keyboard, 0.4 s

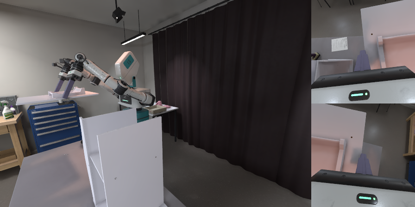R -775 112 996, -38 87 -31, -70 -5 72, 0. L -553 112 777, -30 87 -39, -73 5 68, 0. Base. Camera 703, -1 22 98, 100 3 0

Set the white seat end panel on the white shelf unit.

B -13 0 1.1
